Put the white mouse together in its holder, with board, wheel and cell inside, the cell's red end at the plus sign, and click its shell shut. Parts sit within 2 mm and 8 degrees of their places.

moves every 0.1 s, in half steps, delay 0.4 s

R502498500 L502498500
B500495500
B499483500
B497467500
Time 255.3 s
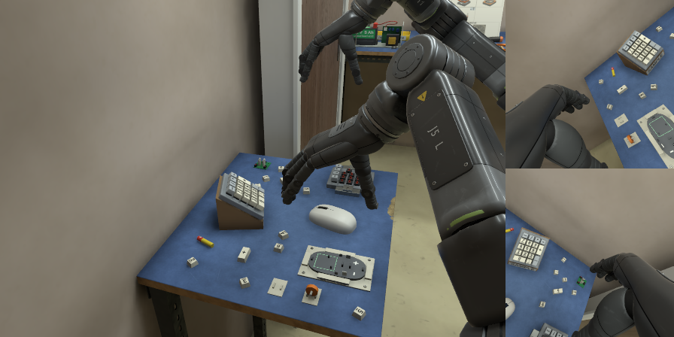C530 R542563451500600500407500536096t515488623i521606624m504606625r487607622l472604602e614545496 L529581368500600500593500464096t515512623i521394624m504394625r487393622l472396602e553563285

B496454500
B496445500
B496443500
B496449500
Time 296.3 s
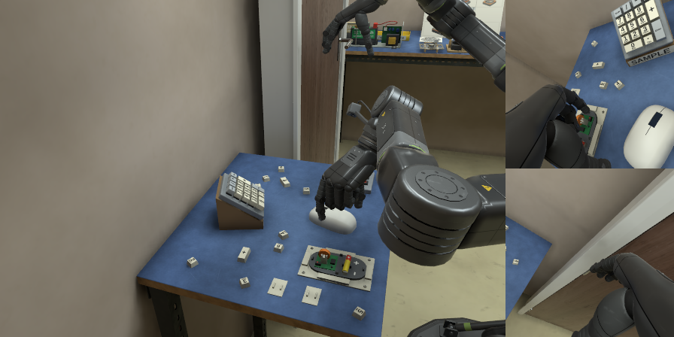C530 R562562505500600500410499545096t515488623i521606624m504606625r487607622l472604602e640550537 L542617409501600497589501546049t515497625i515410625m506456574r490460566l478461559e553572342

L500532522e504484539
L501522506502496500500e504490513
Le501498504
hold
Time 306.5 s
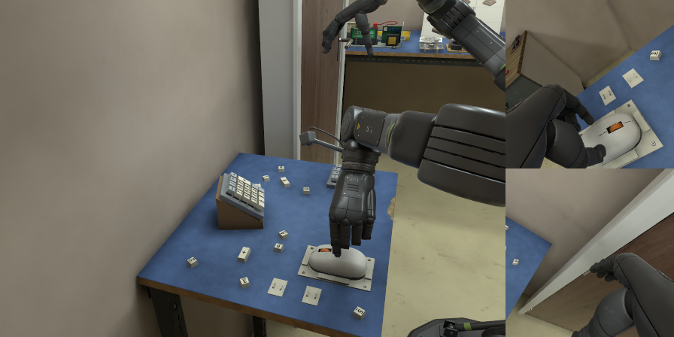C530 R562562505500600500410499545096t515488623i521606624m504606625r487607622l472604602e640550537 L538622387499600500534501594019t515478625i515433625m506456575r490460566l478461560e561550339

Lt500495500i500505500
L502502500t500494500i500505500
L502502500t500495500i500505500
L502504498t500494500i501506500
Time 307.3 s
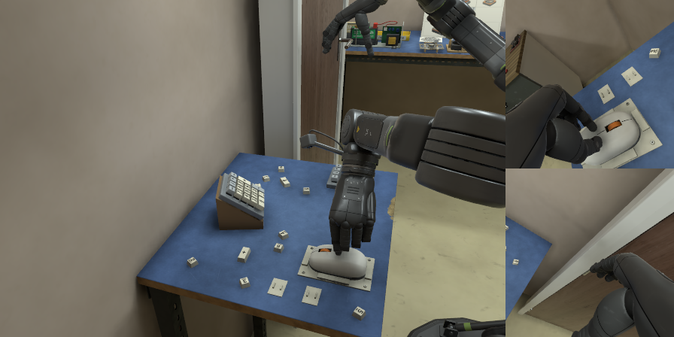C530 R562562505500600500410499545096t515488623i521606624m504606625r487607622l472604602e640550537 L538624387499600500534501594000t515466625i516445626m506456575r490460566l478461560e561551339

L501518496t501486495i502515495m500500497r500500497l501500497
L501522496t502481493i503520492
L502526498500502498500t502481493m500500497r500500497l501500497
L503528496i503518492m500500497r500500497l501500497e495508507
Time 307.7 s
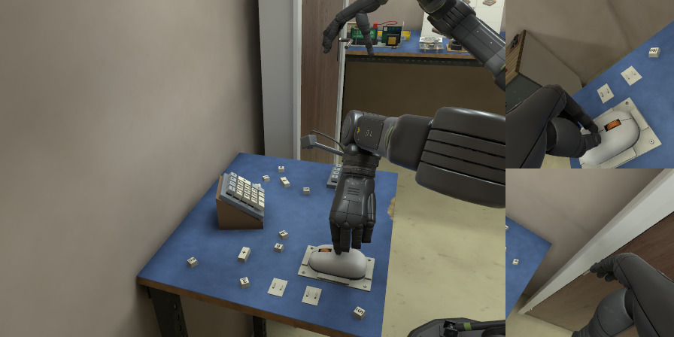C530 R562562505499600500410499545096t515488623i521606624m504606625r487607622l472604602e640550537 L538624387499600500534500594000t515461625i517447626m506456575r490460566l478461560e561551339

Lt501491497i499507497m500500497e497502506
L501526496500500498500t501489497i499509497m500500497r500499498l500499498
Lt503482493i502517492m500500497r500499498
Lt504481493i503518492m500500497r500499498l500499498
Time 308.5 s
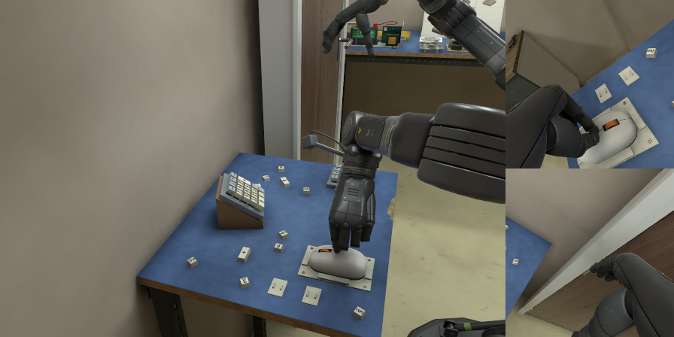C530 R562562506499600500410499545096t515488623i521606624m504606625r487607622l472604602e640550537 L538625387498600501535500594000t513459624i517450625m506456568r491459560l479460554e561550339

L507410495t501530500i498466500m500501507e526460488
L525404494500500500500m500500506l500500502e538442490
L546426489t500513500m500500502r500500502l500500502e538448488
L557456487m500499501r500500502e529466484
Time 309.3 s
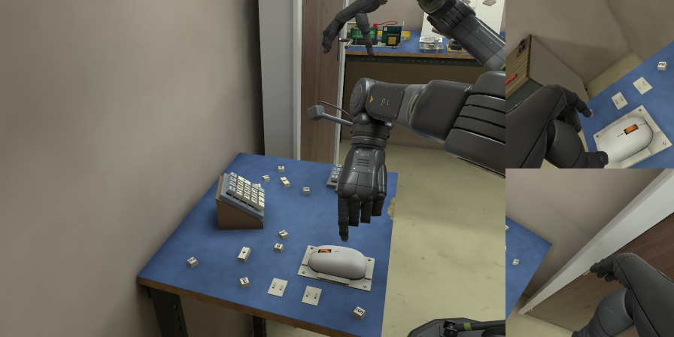C530 R562561505499600500410499545096t515488623i521606624m504606625r487607622l472604602e640550537 L543608386499600501535500594037t515489624i515417625m506457574r490460565l478461557e568541336

L502498498
hold
hold
hold
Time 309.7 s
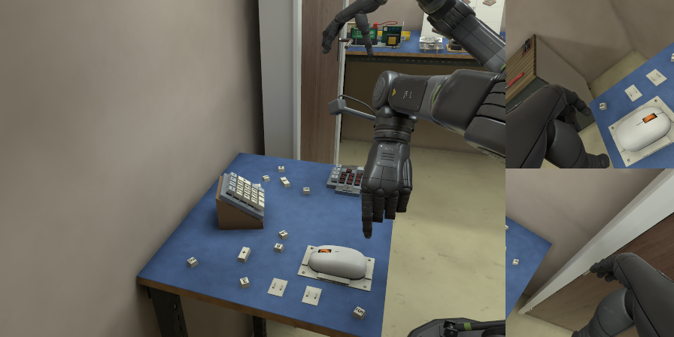C530 R562562505500600500411500545096t515488623i521606624m504606625r487607622l472604602e640550537 L550606384500600500536500593040t515491625i515416625m506456574r490460566l478461559e571538334

hold
hold
hold
hold
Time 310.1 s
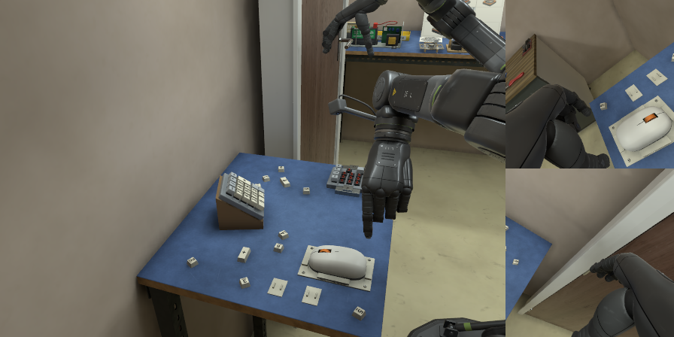C530 R562562505499600500410499545096t515488623i521606624m504606625r487607622l472604602e640550537 L551606384500600500535500593040t515491625i515416625m506456574r490460566l479461560e571538334

hold
hold
hold
hold
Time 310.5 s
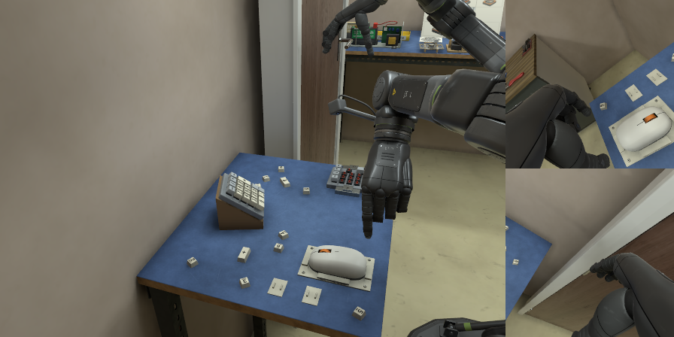C530 R562562505500600500410499545096t515488623i521606624m504606625r487607622l472604602e640550537 L551606384500600500535500594040t515491625i515416625m506456574r490460566l479461560e571538334

done
